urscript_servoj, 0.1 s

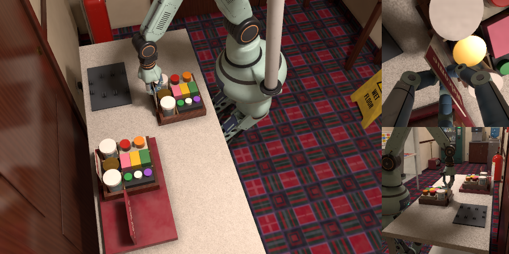R joints -13 15 121 -2 37 -111, 369 93 114, -3 1 -100, -57 82 2, 0, tips 0 -6 146, 8 5 147, -6 3 146. Torso joints 255. Base. Camera 432 1053 1260, -13 -54 -83, -97 23 0
servoj([-0.2268, 0.2651, 2.1101, -0.0331, 0.6399, -1.9305])
rq_move(255)
set_thumb([0.000, -0.006, 0.146])
set_index([0.008, 0.005, 0.147])
set_middle([-0.006, 0.003, 0.146])
set_torso([0.255])
set_base([0.000, 0.000, 0.0000])

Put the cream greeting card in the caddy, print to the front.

servoj([-0.2294, 0.2660, 2.1114, -0.0381, 0.6379, -1.9236])
rq_move(236)
set_thumb([0.000, 0.009, 0.137])
set_index([-0.013, -0.008, 0.132])
set_middle([0.013, -0.008, 0.132])
